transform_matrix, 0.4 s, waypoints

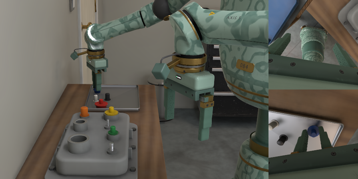R 265 -662 31, -1 0 -100, -9 -100 0, 28. L 397 90 191, 0 0 -100, 0 -100 0, 110. Base. Camera 868 689 525, -47 -82 -33, -87 49 1
right matrix: 0.995 -0.095 -0.013 0.265 -0.095 -0.995 0.003 -0.662 -0.013 -0.002 -1.000 0.031; gripper: 0.028
left matrix: 1.000 0.000 -0.001 0.397 0.000 -1.000 0.000 0.090 -0.001 0.000 -1.000 0.191; gripper: 0.110
base: 0.000 0.000 0.000

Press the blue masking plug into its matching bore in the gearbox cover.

right matrix: 0.995 -0.095 -0.013 0.265 -0.095 -0.995 0.003 -0.663 -0.013 -0.001 -1.000 0.032; gripper: 0.000
